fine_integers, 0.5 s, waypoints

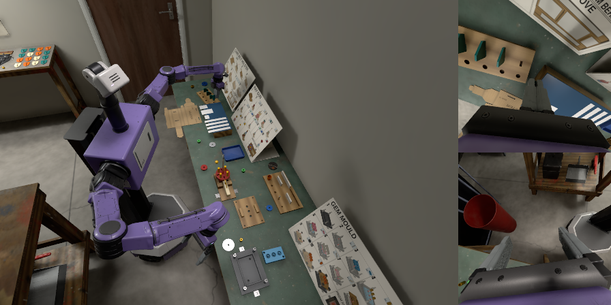R 433 -407 205, -40 -40 -83, -70 72 0, 94. L 370 691 105, -6 -7 -100, 72 -70 0, 4. Base. Camera 567 -677 1171, -4 63 -78, 99 11 4
43253,-40711,20533,9665,-23826,3047,9394,37029,69147,10482,28538,12030,-1346,372,0,0,0

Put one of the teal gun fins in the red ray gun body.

43308,-40723,20504,9670,-23829,3047,9394,41308,48951,12869,25304,17458,-1248,27,-13,-1,-3
